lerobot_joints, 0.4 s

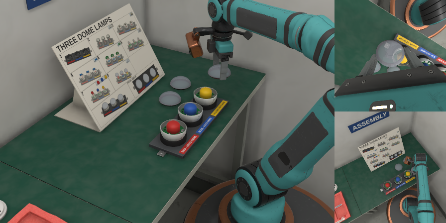R joints 13 -31 129 -1 82 -72, 336 -64 918, 0 -1 -100, -86 51 -1, 75. Camera -503 890 1612, 63 -54 -57, -65 -76 0
{"j1.pos": 12.5, "j2.pos": -31.0, "j3.pos": 129.0, "j4.pos": -0.6, "j5.pos": 81.8, "j6.pos": -72.1, "grip.pos": 68}

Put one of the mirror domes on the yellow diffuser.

{"j1.pos": 0.1, "j2.pos": -32.1, "j3.pos": 130.9, "j4.pos": 0.0, "j5.pos": 81.1, "j6.pos": -59.2, "grip.pos": 65}
